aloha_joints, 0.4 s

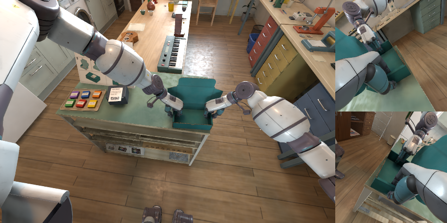R joints 46 44 -44 97 83 -72 -59, 599 -179 832, 0 0 -100, 1 100 0, 0, tips 21 47 152, 25 69 153, 9 56 79. L joints 113 26 -144 100 -16 11 93, 584 33 829, 0 -1 -100, -6 100 -1, 1, tips 25 -43 152, 25 -71 153, 9 -57 75. Torso joints 537. Base. Head 8 55. Camera 137 10 1504, 57 8 -82, 14 -99 0
[1.974, 0.451, -2.518, 1.743, -0.271, 0.192, 1.624, 0.00, 0.025, -0.043, 0.152, 0.025, -0.071, 0.153, 0.009, -0.057, 0.075, 0.799, 0.768, -0.763, 1.687, 1.454, -1.251, -1.027, 0.00, 0.021, 0.047, 0.152, 0.025, 0.069, 0.153, 0.009, 0.056, 0.079, 0.537, 0.000, 0.000, 0.000, 0.141, 0.961]

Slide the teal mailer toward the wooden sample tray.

[1.949, 0.454, -2.510, 1.720, -0.273, 0.199, 1.613, 0.00, 0.022, -0.045, 0.152, 0.025, -0.072, 0.153, 0.009, -0.055, 0.081, 0.804, 0.763, -0.764, 1.682, 1.454, -1.253, -1.031, 0.00, 0.027, 0.077, 0.139, 0.031, 0.041, 0.138, 0.009, 0.056, 0.079, 0.535, 0.000, 0.000, 0.000, 0.140, 0.959]
